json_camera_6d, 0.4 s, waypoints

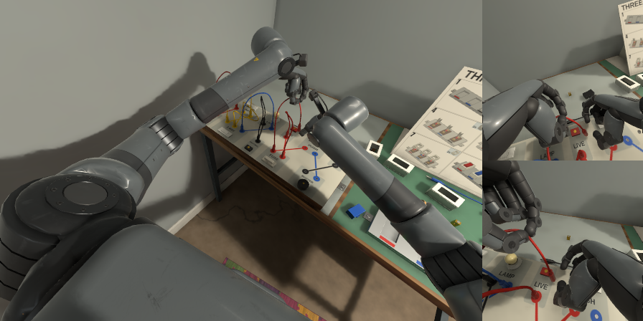R 228 -108 657, -46 31 83, 71 -44 55, 10, tips 17 28 108, 26 65 109, 6 44 75, -13 40 66. L 193 -196 616, 26 77 59, -60 61 -52, 0, tips 18 -37 108, 24 -50 109, 6 -45 63, -14 -43 56. Base. Head 28 52. Camera 1333, 0 -62 -79
{"right": {"position": [0.228, -0.108, 0.657], "rotation": [-0.536, -0.844, 0.019, 0.710, -0.439, 0.551], "gripper": 0.010, "thumb": [0.017, 0.028, 0.108], "index": [0.026, 0.065, 0.109], "middle": [0.006, 0.044, 0.075], "ring": [-0.013, 0.040, 0.066]}, "left": {"position": [0.193, -0.196, 0.616], "rotation": [0.758, 0.211, -0.617, -0.596, 0.608, -0.524], "gripper": 0.000, "thumb": [0.018, -0.037, 0.108], "index": [0.024, -0.050, 0.109], "middle": [0.006, -0.045, 0.063], "ring": [-0.014, -0.043, 0.056]}, "base": [0.000, 0.000, 0.000], "head": [0.490, 0.908]}

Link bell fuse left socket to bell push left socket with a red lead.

{"right": {"position": [0.210, -0.116, 0.666], "rotation": [-0.529, -0.848, 0.006, 0.709, -0.439, 0.552], "gripper": 0.011, "thumb": [0.017, 0.027, 0.108], "index": [0.026, 0.065, 0.109], "middle": [0.006, 0.044, 0.074], "ring": [-0.013, 0.040, 0.066]}, "left": {"position": [0.194, -0.196, 0.616], "rotation": [0.758, 0.211, -0.617, -0.596, 0.608, -0.524], "gripper": 0.000, "thumb": [0.018, -0.047, 0.103], "index": [0.023, -0.041, 0.103], "middle": [0.006, -0.045, 0.064], "ring": [-0.013, -0.042, 0.057]}, "base": [0.000, 0.000, 0.000], "head": [0.489, 0.908]}
